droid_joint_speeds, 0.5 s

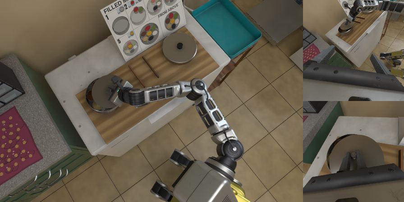R joints 89 35 -69 87 -128 75 46, 647 -169 956, 77 5 -64, 7 -100 0, 19. L joints 84 69 -21 107 -57 91 -34, 352 246 1137, 43 -74 -52, -88 -20 -43, 110. Torso joints 234. Base. Camera 299 -8 1888, 15 -23 -96, -84 -54 0

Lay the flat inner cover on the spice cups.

[-0.03, -0.02, -0.02, -0.01, -0.02, -0.05, 0.01, 1.00, 0.00, 0.00, 0.00, 0.00, 0.00, 0.00, 0.00, 0.00, 0.000, 0.000, 0.000, 0.000]
